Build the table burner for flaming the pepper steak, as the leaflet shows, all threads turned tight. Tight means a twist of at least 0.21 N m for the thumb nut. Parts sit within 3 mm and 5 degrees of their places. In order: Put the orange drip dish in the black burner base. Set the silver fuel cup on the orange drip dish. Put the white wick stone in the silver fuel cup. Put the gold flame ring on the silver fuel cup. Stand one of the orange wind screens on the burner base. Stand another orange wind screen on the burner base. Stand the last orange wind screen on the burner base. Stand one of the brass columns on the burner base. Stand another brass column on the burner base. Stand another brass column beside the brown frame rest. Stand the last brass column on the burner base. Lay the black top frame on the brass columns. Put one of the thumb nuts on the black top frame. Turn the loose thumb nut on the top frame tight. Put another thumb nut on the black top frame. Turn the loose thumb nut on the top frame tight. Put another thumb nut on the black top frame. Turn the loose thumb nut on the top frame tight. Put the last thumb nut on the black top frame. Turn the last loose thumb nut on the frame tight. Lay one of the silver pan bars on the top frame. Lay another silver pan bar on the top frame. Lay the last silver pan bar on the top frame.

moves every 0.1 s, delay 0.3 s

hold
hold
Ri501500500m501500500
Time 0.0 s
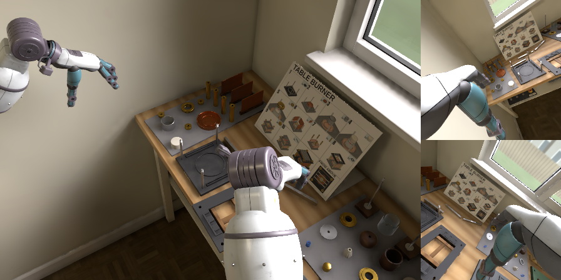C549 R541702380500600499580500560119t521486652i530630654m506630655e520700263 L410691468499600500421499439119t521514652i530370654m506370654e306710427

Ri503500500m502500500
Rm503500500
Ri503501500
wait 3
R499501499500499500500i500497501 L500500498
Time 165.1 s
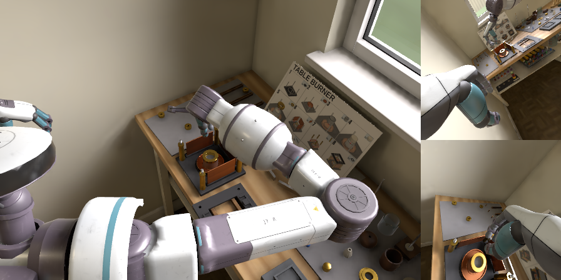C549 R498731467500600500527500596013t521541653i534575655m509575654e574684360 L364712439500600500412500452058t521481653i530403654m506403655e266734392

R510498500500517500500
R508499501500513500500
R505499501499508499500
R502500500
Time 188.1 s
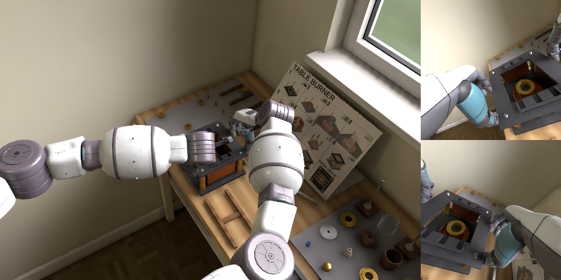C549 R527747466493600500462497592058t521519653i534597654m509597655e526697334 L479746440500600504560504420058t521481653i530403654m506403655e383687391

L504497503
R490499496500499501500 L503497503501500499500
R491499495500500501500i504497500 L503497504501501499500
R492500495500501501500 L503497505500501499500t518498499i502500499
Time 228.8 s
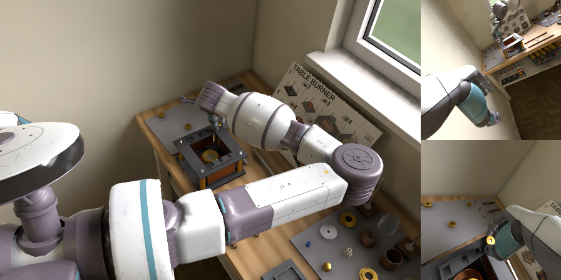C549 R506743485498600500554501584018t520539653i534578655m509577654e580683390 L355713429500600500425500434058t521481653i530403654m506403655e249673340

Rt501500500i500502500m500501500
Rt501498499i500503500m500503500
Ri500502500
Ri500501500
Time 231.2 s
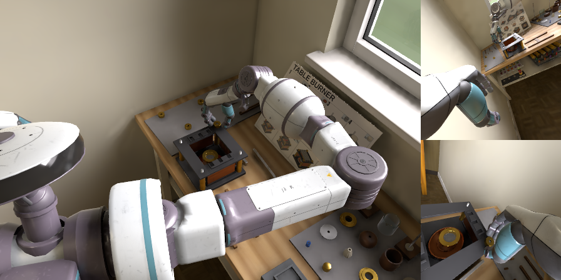C549 R507742485500600501404500526028t522533653i534582654m509582654e583682385 L355712429500600500425500434058t521481653i530403654m506403655e249672340

R498502501499442499500t500503500i500498500m500497500
R498502501499442498500t500505500i500496500m500496500e468506549
R499502500499452498500m500496500
R499500500499473498500t500504500i500496500m500499500
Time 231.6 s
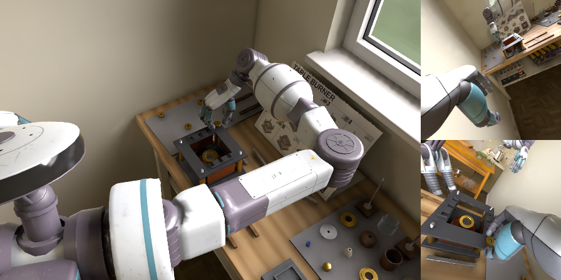C549 R507743485499600501412500453028t522534653i534582654m509582654e573686404 L355713429500600500425500434058t521481653i530403654m506403655e249673340

R500500499499501499500i499499500m500499500
R502500499499530499500t501512497i499495499m499495498
R503500499499549500500t501515495i499494498m499493497
R502500499500556500500t501512496i499495498m500494498e530492453
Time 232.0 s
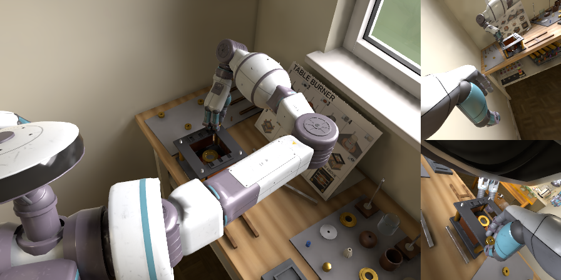C549 R506743486499600500448500415021t522537653i534579655m509579654e566687414 L355713429500600500424500434058t521481653i530403654m506403655e248673340

R501499499500557501500t502513496i499493498m500493498
R500499499501557501500t503514496i499491498m500492498
R500499499501556502500t503517495m499491497
R501499499501552501500
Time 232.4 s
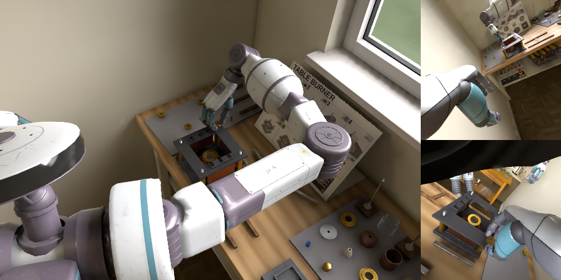C549 R507743486501600499407501463017t521540652i534579654m509578654e576684398 L355713429500600500424500434058t521481653i530403654m506403655e249672340

R500499499501547501500t502516495m500493497
R500499499501542501500t502513496i498492498m500494498
R499499500502538501500t502512497i498493498m500495498
R499499500502536501500t502510497i498494498m500496498
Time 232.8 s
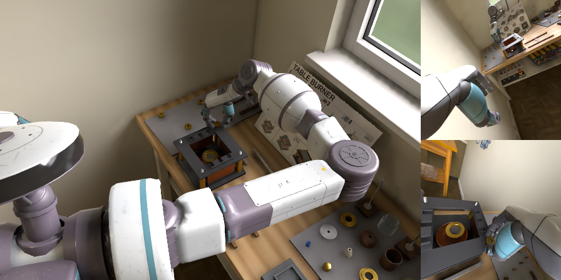C549 R507744485501600498406502535016t521541652i534578654m508576654e584681381 L355713429500600500425500434058t521481653i530403654m506403655e249672340

R499499500501536501500
R500499500501536500500t502510497i499495498m500497499
R499500500500535500500
R499499500500536500500t502511497i499494498
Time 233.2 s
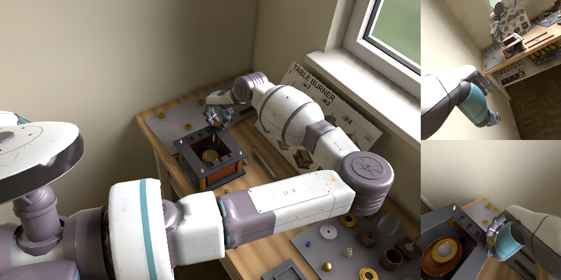C549 R507743485500600499437501578017t521540653i534578654m509576654e587678372 L355713429500600500425500434058t521481653i530403654m506403655e249672340

R499499500500538500500t502512497m500496499
R499500501500541500500t502513496i498493498m500495498
R499500501500545499500
R499500501500550499500t502512497e485510543
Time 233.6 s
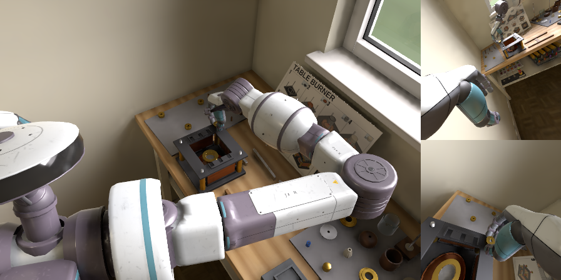C549 R507743485500600499482501598017t522540653i534578654m509576654e587678373 L355713429500600500425500434058t521481653i530403654m506403655e249672340

R499500501499554499500t501506498i500497499m500498499
R499500502499558499500t501500500i501500500m500500501
R499500502499545498500i500501500m500501500
R499500501499522498500t501500500i500502500m500502500
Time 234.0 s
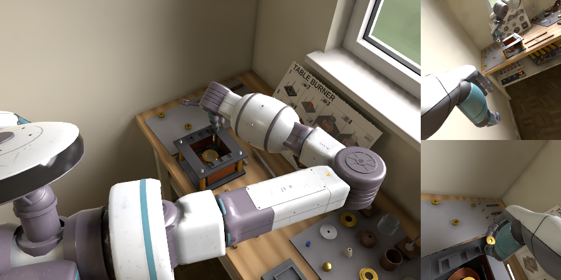C549 R506743485499600500541500591017t521539653i534578654m509576654e582682387 L355713429500600500425500434058t521481653i530403654m506403655e249673340

Ri500502500
Rt501500500i500502500m500502500
Rt501499499i500502500m500502500
R500501500499495500500i500501500m500502500
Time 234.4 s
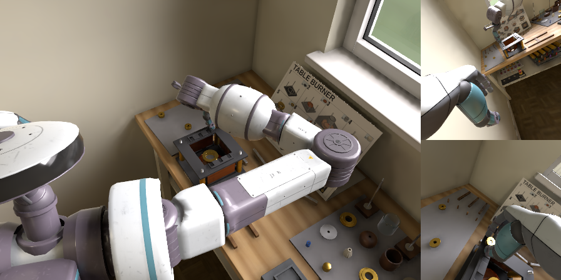C549 R506743485499600501581500559021t520536653i534579654m509577654e576686399 L355713430500600500424500434058t521481653i530403654m506403655e249673340

R500500500499476500500
R500498499500457500500
R502497498501447500500
R502496498501446500500
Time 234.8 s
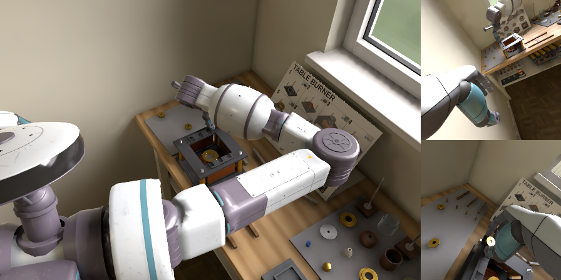C549 R506743485500600500578500563024t521536652i534581654m509580654e577685396 L355713429500600500425500434058t521481653i530403654m506403655e249673340

R502498499501450501500
R501499500501455502500t500500501m500502500
R501499501501459502500
R502498501501462501500i500501500
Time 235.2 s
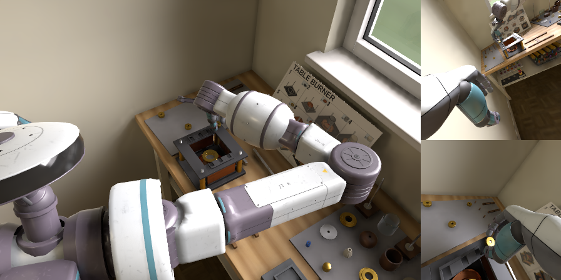C549 R506742485502600499519501598025t522535652i534581654m509580654e585680378 L355712429500600500425500434058t521481653i530403654m506403655e249673340

R502499501500463501500t500499500
R501499501500464501500
R501500501500464501500t500499500
R501500501500465501500
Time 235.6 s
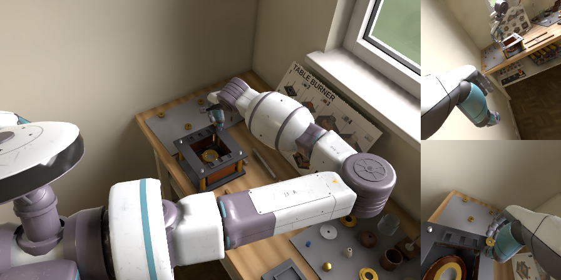C549 R506742485501600500464501593026t522535653i534581654m509582654e587678372 L355713429500600500425500434058t521481653i530403654m506403655e249673340

R500500501500464501500
R500500501499461501500e494505525
R500500501499458500500
R500500502499452500500
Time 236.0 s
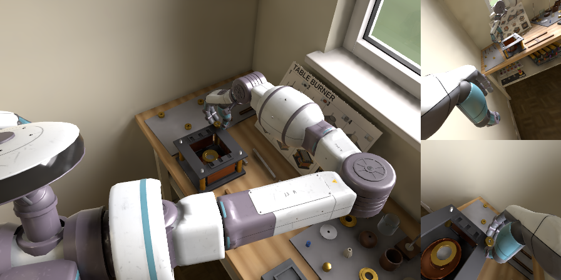C549 R507742485501600500424500565027t521534653i534582654m509582654e586679375 L355713429500600500425500434058t521481653i530403654m506403655e249673340

R499501501499447500500
R499502501499444500500
R499502501499443500500e472508554
R498502501499443499500t500502500i499499500m500498500
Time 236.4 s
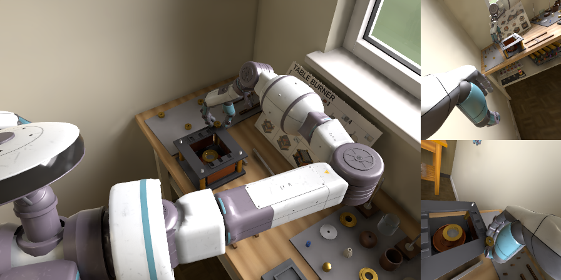C549 R507742485500600501401500511027t521534653i534582654m509582654e581682389 L355713429500600500425500434058t521481653i530403654m506403655e249673340

R498501501499443499500t500505500i499497500m500496500
R498501501499450499500
R499501501499470499500t500504500i500497500m500496500
R500500500499498498500t500499500i500497500m500502500
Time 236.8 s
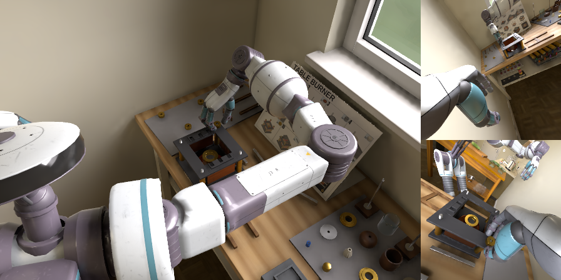C549 R507743485499600501421500438026t521535653i534581654m509581654e570686408 L355713429500600500425500434058t521481653i530403654m506403655e249673340

R502500499499529499500t500507498m500497499e513494483
R502500499499550499500t501517495i499493498m500493497
R502499499500559500500t503525492i498490497m500489496
R501500499500560501500t503524491i498488496m499488495
